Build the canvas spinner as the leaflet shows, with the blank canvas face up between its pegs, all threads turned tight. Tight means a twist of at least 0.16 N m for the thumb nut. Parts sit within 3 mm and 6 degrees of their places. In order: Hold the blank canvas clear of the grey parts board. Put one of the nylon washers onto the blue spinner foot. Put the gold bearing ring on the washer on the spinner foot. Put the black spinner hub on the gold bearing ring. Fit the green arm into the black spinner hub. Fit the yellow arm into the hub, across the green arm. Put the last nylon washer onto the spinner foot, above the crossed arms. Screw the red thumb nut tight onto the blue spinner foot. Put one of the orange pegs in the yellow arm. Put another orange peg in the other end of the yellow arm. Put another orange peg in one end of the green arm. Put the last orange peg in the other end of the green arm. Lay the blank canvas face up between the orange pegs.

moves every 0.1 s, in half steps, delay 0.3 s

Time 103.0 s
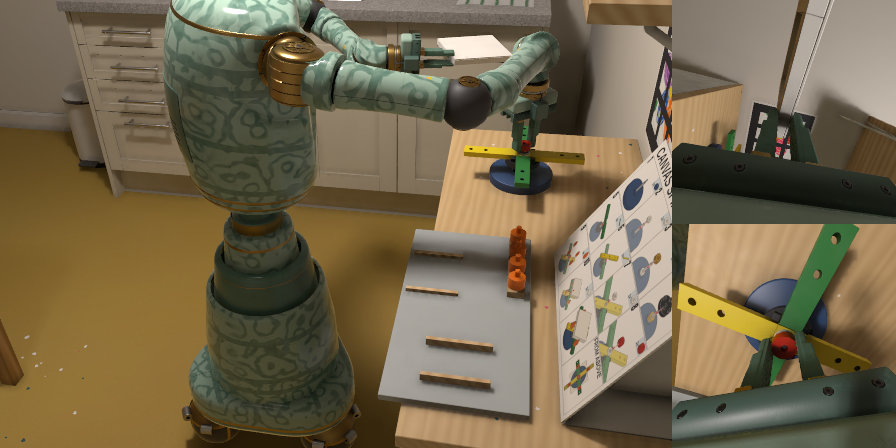C536 R594702598500600500595500531029e549645541 L564677670600502494502400503015e475668738

R501500496499616502500
R499500496499606502500
R499500497499570502500
R499500497499530502500
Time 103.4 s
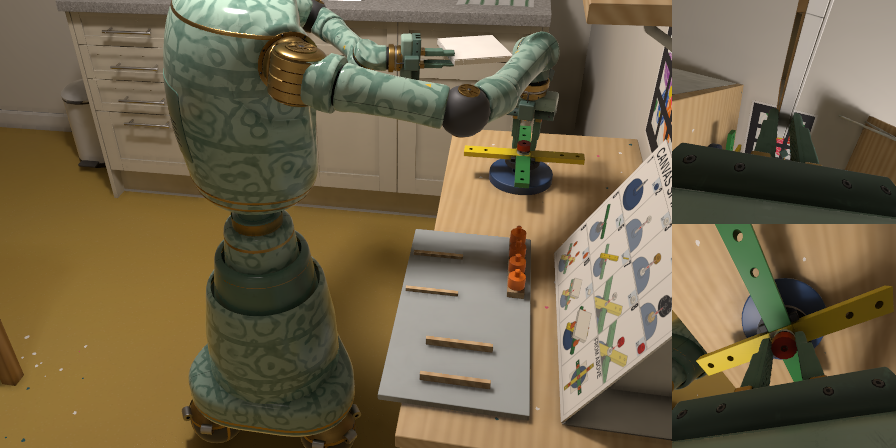C536 R594702598500600500588500453029e549649541 L564677670600502494502400503015e475668738

hold
hold
R499500497500500500510
R499500497500500500509
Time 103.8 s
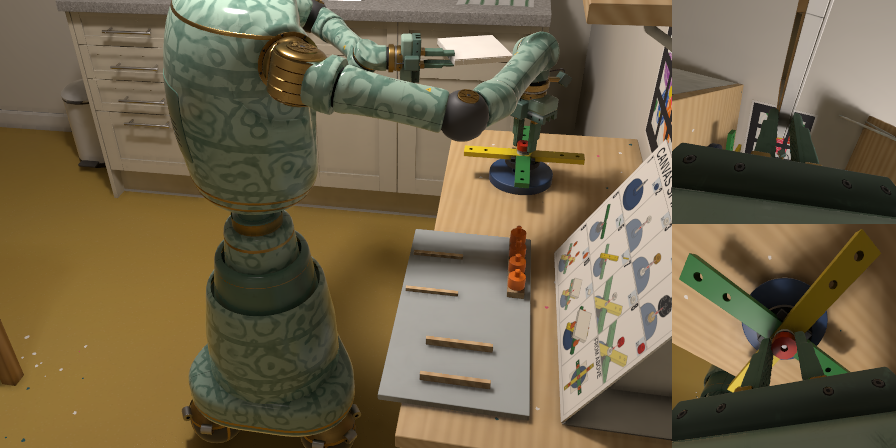C536 R594702598500600500561500421029e549651542 L564677670600502494502400503015e475668737

hold
hold
R498500499499492502500
R498500499500454500500
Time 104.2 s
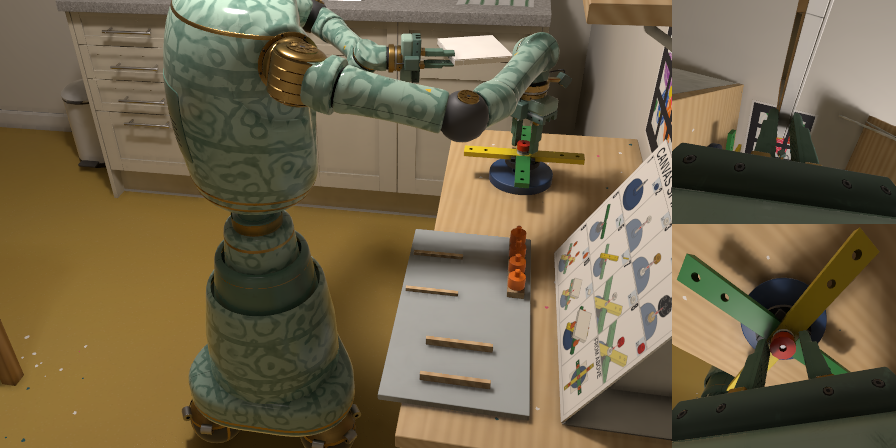C536 R594702597501600500561499421038e548651542 L564677670600502494502400503015e475668737

R498498499500414500500
R500496500501392498500
R500498500501390498500
R500498500500386500500
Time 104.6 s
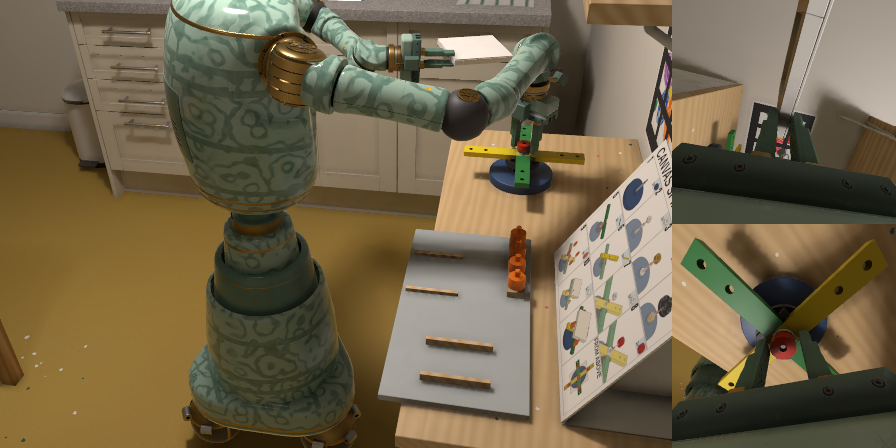C536 R594703597500600500577500436038e549651542 L564677670600502494502400503015e475668737

R498498499500388500500
R498498499501388498500
R498498499501388498500
R500498500500388500500
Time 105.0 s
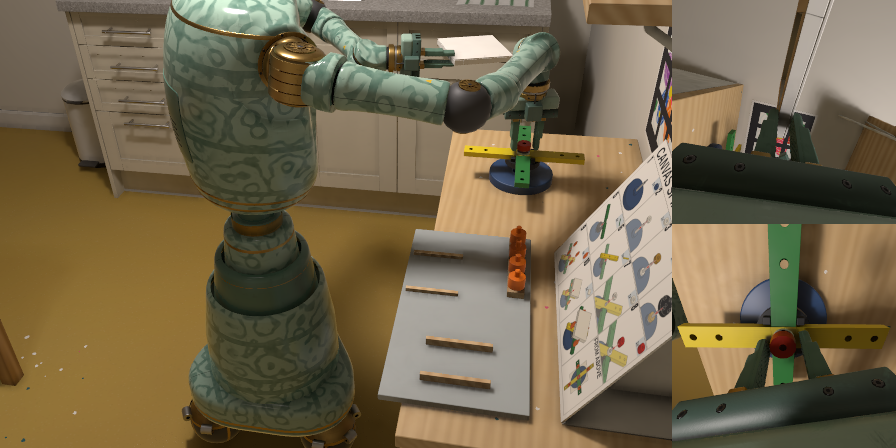C536 R594702597500600500600500510038e549646541 L564677670600502494502400503015e475668738

R500498500500388500500
R498500499500386500500
R498498499501388498500
R500498500501388498500
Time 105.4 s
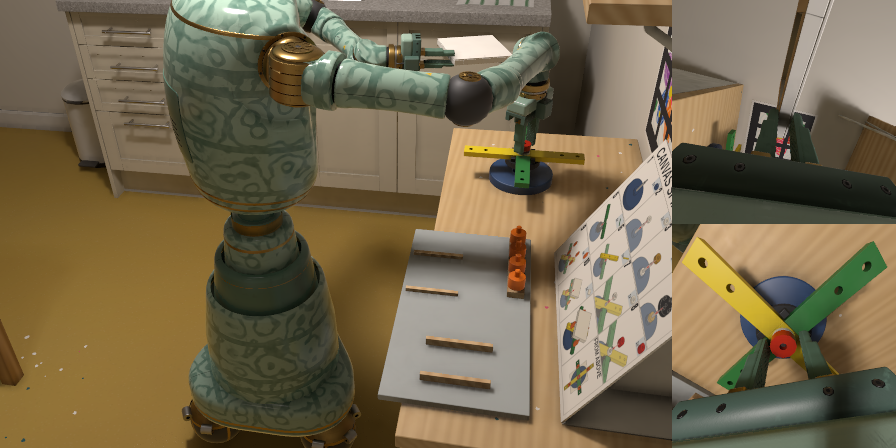C536 R594702597500600500562500579038e549643541 L564677670600502494502400503015e475668738

R500498500500388500500
R498498499500388500500
R500498500500388500500
R498498499500388500500
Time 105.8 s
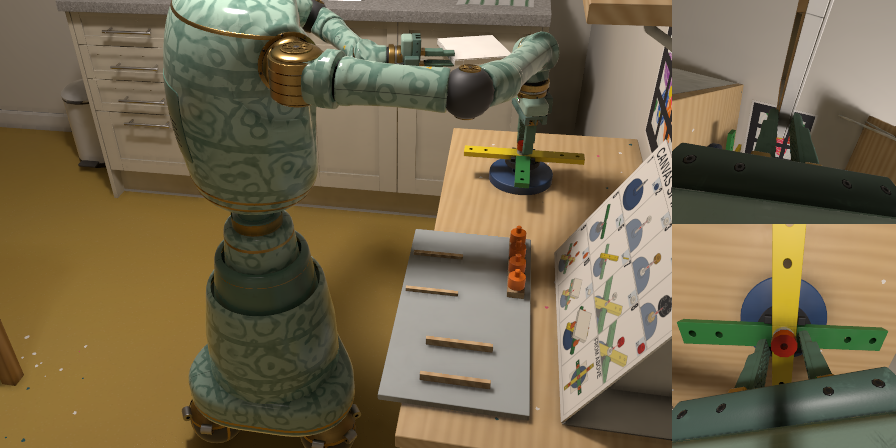C536 R594702597500600500496500600038e550639541 L564677670600502494502400503015e475668738

R500498500500386500500
R498498499501386498500
R500500500503388499500
R498498499500388500500
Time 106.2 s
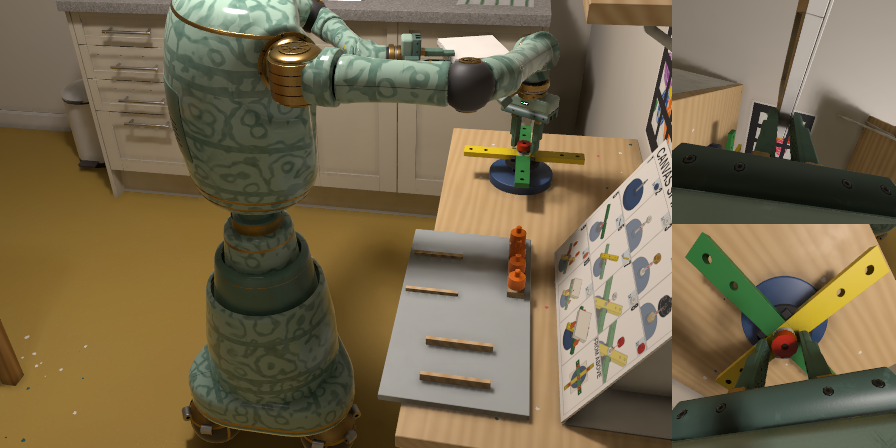C536 R594702597500600499419500559038e550636542 L564677670600502494502400503015e475668738

R500498500500388500500
R498498499500388500500
R500500500500388500500
R498498499500388500500
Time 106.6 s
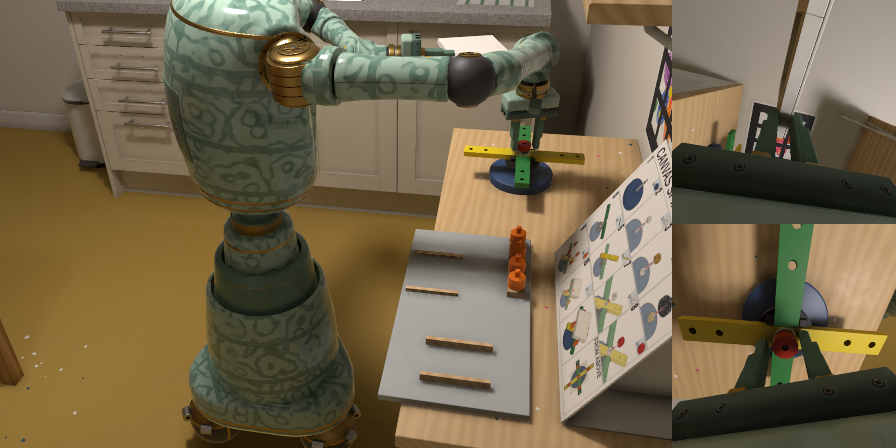C536 R594702597500600500402500482038e550634542 L564677670600502494502400503015e475668738

R500498500500396500500
R498498499500432500500
R498500499500472500500
hold
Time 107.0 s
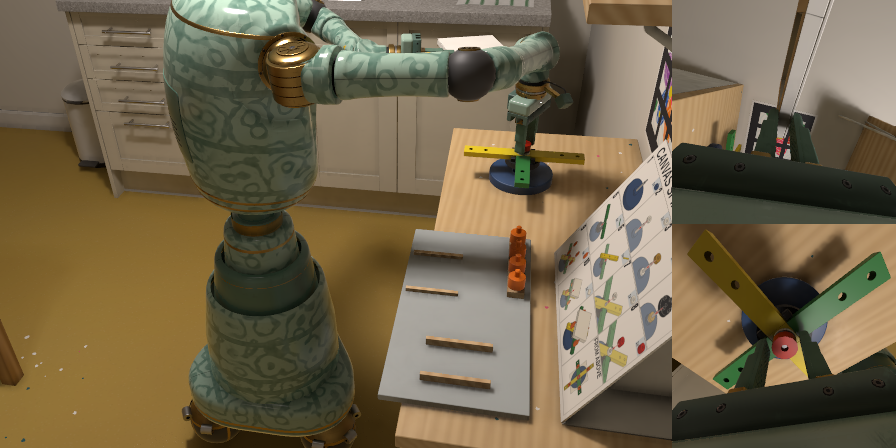C536 R594702597500600500444500417038e550631542 L564677670600502494502400503015e475668738

R500498500500500500481
hold
hold
hold
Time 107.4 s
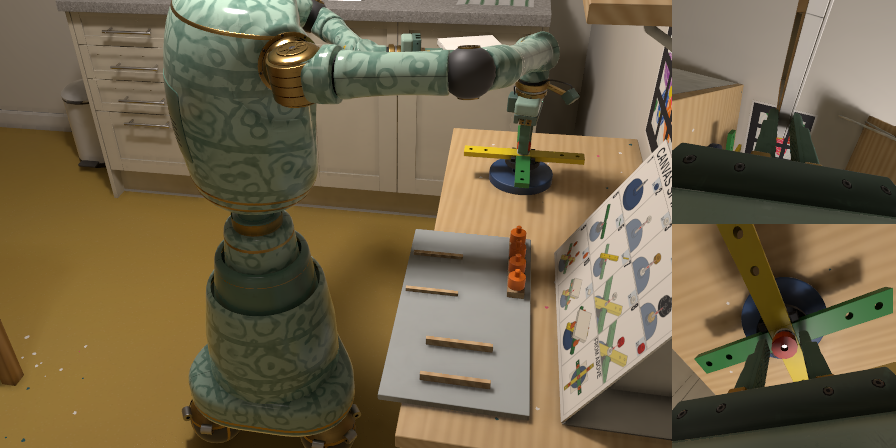C536 R594702597500600500463500407038e550631543 L564677670600502494502400503015e475668738

R500498500500508500500
R500498500500546500500
R500498500500586500500
R500498500500608500500
R500500500500614500500
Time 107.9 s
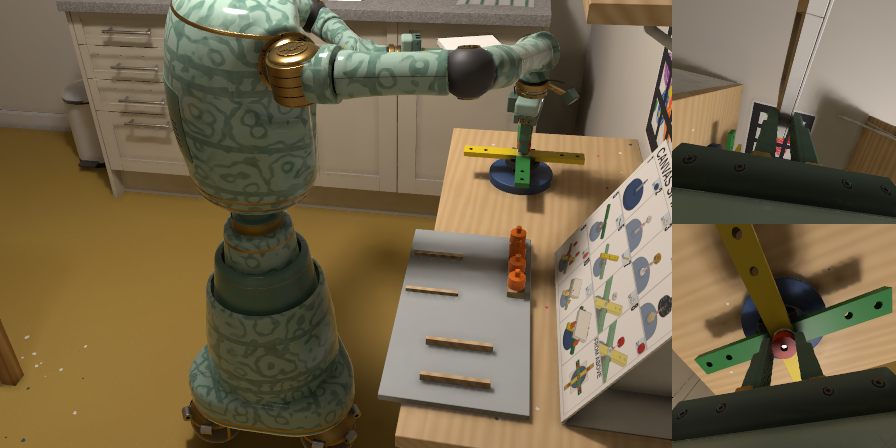C536 R594702597500600500461500408027e550631543 L564677670600502494502400503015e475668737

R500500500500614500500
R500500500500612500500
R500500500500614500500
R502500501500616500500
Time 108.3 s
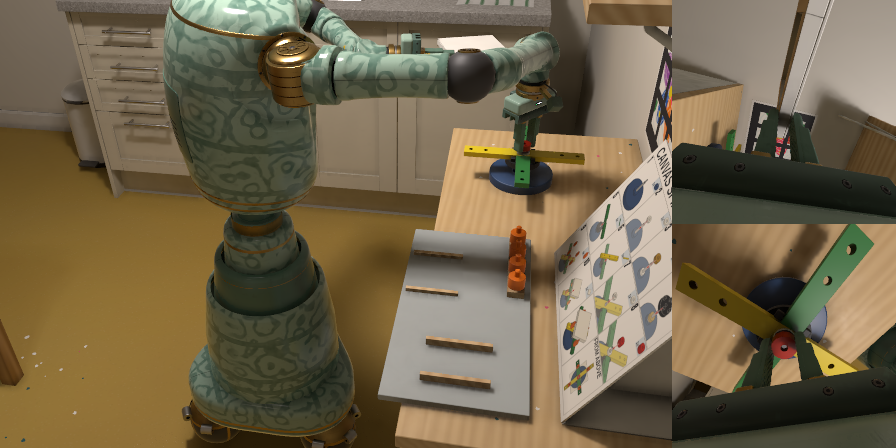C536 R594702597500600500411500454027e550632542 L564677670600502494502400503015e475668737

R502500501500614500500
R502500501500612500500
R502500501500614500500
R502500501500614500500
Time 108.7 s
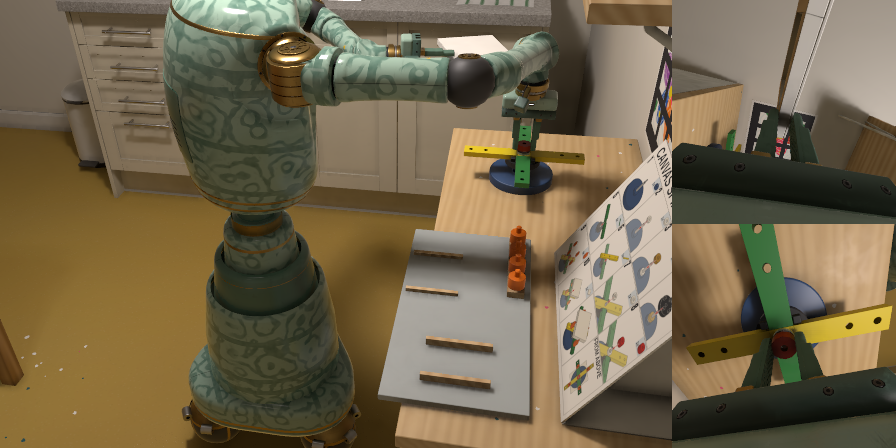C536 R594702597500600500402500522027e550635541 L564677670600502494502400503015e475668738

R502500501500614500500
R504500501500614500500
R504500499500614500500e498524499
R503500499500614500500
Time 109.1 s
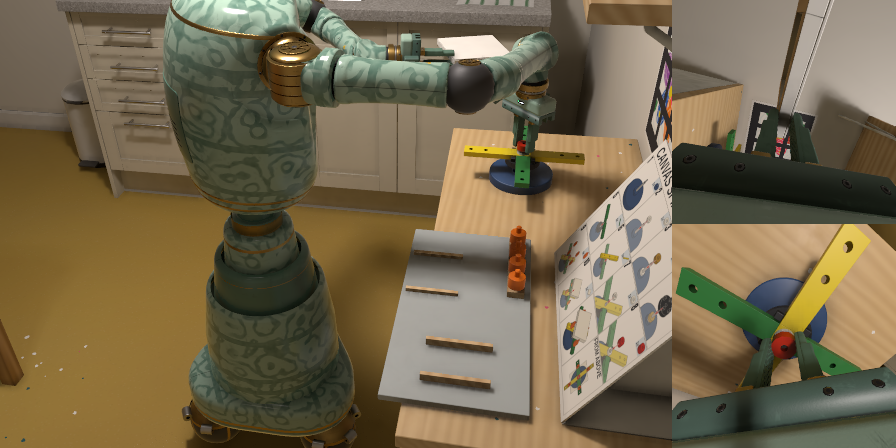C536 R593702597500600499457500590027e550637541 L564677670600502494502400503015e475668738

R503500499500616500500
R503500499500614500500
R503500499500614500500
R503500497499614502500
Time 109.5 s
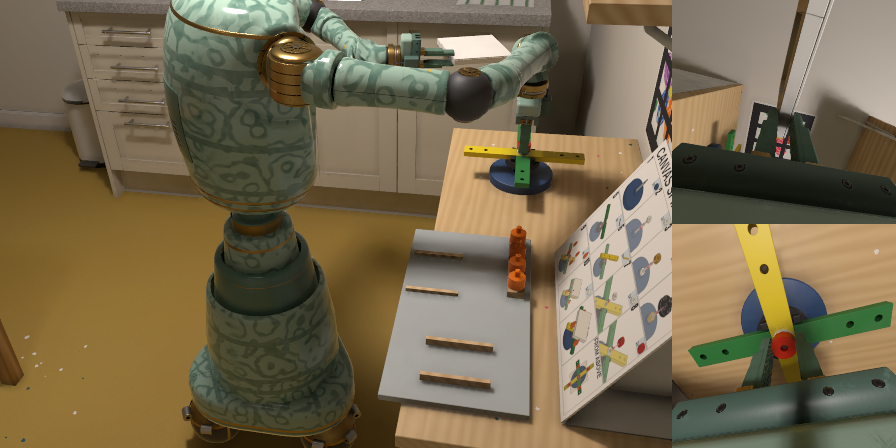C536 R593702597500600500535500594027e550641541 L564677670600502494502400503015e475668737

R503500497499614502500
R501500496500614500500
R501500496500614500500
R501500498499614502500
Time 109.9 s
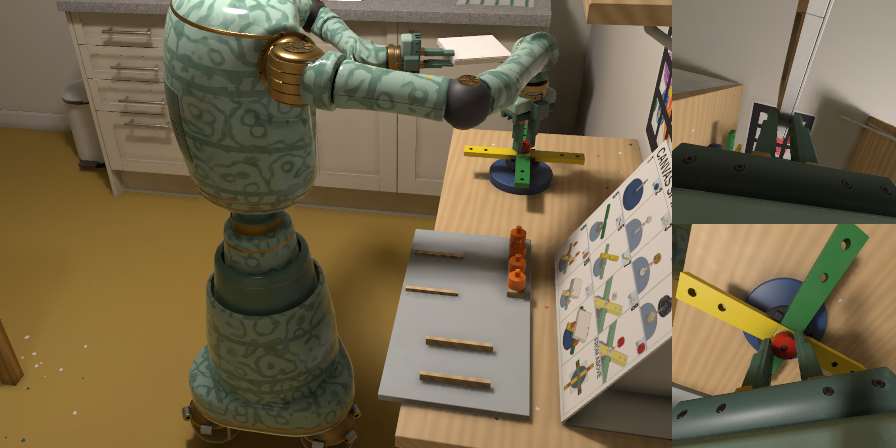C536 R594702598500600500587500549027e549645541 L564677670600502494502400503015e475668737

R501500498501614503500
R499500497501606503510
R499500497501570503500
hold
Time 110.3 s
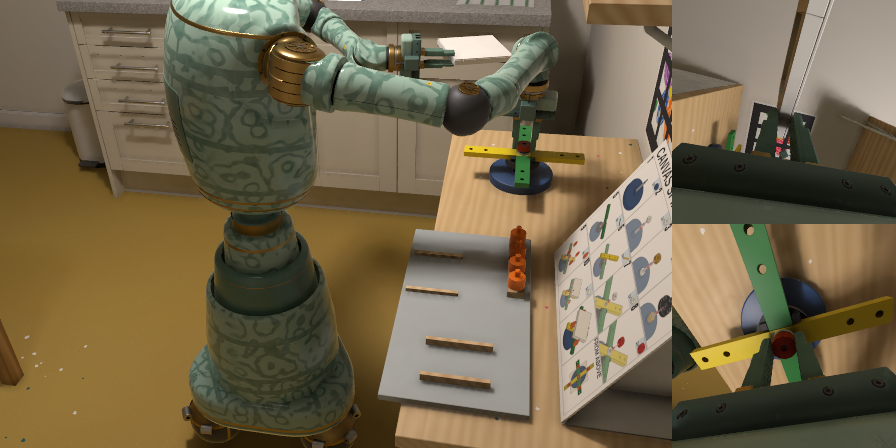C536 R594702598501600499592499462027e549648541 L564677670600502494502400503015e475668737

R498500499500506500500
R498498499500494500500
R498498499500454500500
R500498500501414498500
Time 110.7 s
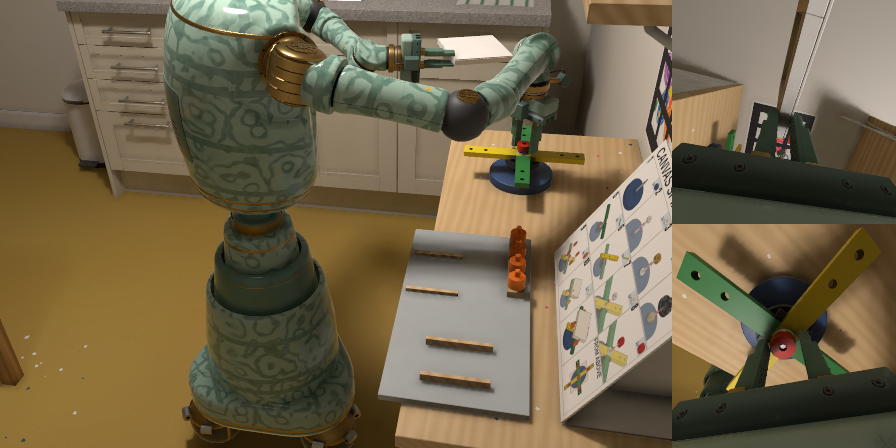C536 R594702597500600500562500421037e548651542 L564677670600502494502400503015e475668737

R500498500501392498500
R498500499500388500500
R498498499500388500500
R500498500500388500500
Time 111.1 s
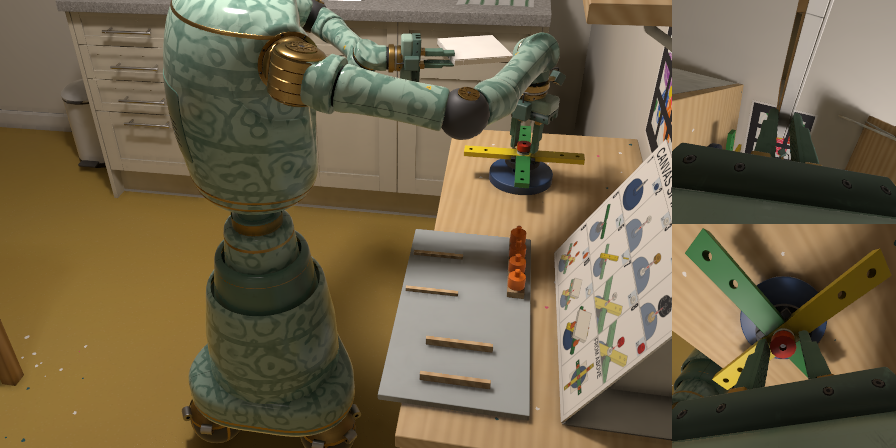C536 R594702597500600500582500443037e549649541 L564677670600502494502400503015e475668737

R500498500501388498500
R500498500501388498500
R498498499500388500500
R500498500500390500500
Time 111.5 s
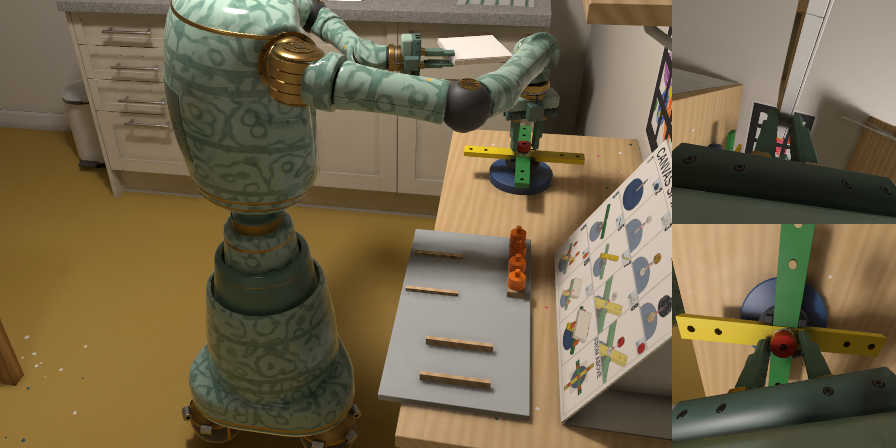C536 R594702597500600500598500520037e549645541 L564677670600502494502400503015e475668737

R498500499500388500500
R498498499501388498500
R498498499501388498500
R500498500500396500500
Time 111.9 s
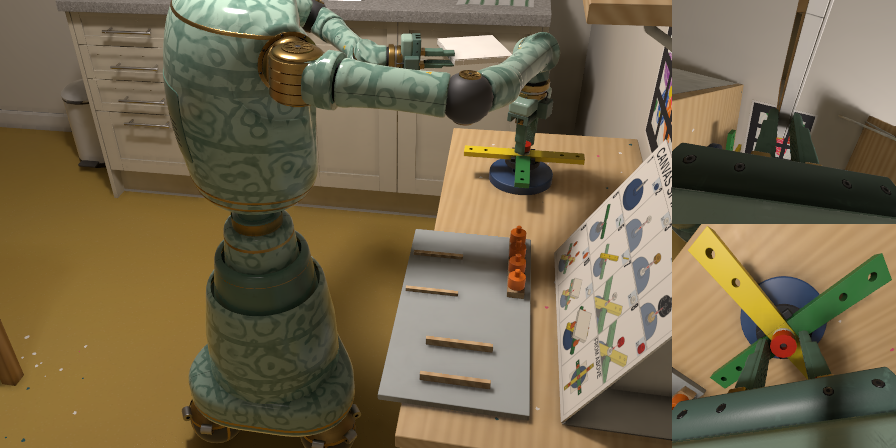C536 R594703597500600499554501584037e550642541 L564677670600502494502400503015e475668737

R500500500500432500500
R500498500500472500500
hold
hold
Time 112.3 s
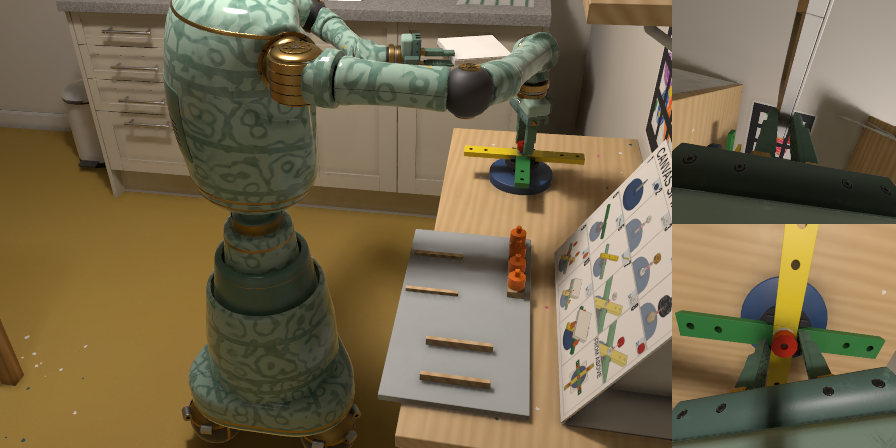C536 R594703597500600499478501598037e550639541 L564677670600502494502400503015e475668737

hold
hold
R498500499500456500500
R498498499500412500500
R500498500503390499500
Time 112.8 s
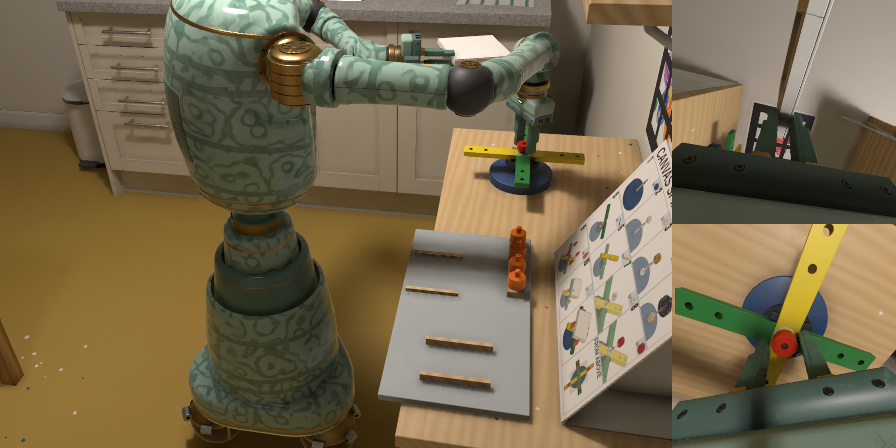C536 R594702597500600499466501594037e550638541 L564677670600502494502400503015e475668737

R500498500503388499500
R498498499500388500500
R498498499498388499500
R500498500500388500500
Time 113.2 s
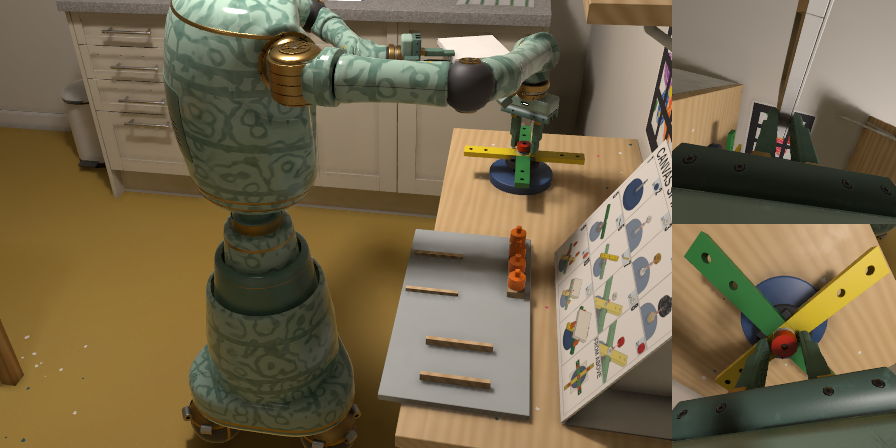C536 R594702597500600500419500558037e550636541 L564677670600502494502400503015e475668737

R500500500500388500500
R498498499500386500500
R498498499501388498500
R498498499500388500500
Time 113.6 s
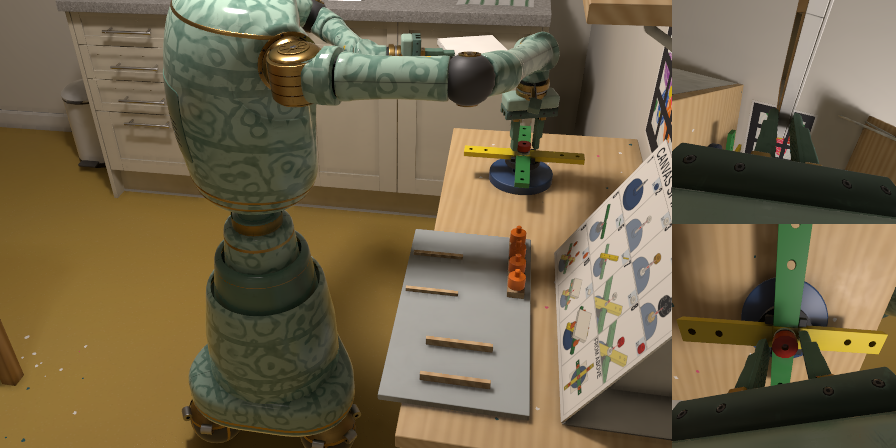C536 R594703597500600500402500482037e550634542 L564677670600502494502400503015e475668737

R501500498500396500500
R500498500500432500500
R498500499500474500500
R498498499
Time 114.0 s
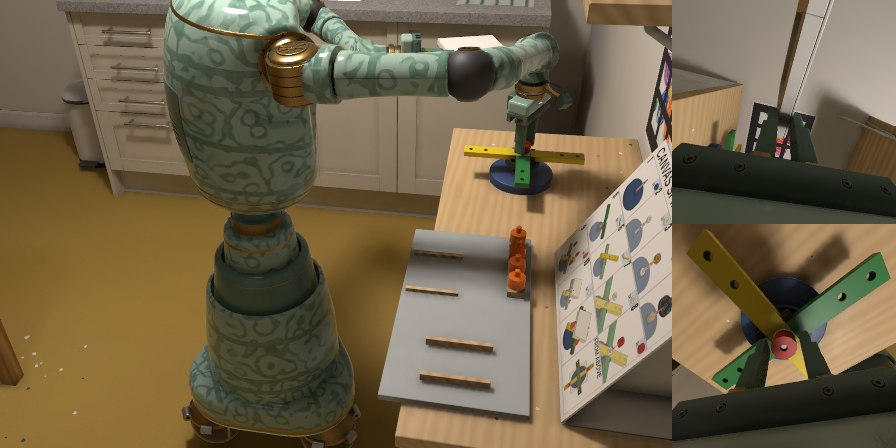C536 R594702597500600500445500417037e550631542 L564677670600502494502400503015e475668737

R500498500500500500481
R500498500
hold
hold
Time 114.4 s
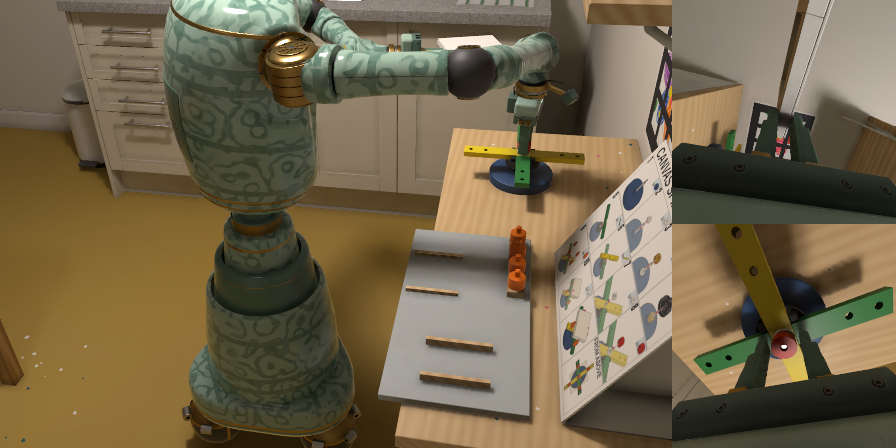C536 R594702597500600500463500407036e550631542 L564677670600502494502400503015e475668737

R498500499500508500500
R498500499500546500500
R498500499500586500500
R498500499500606500500
R500500500502612501500
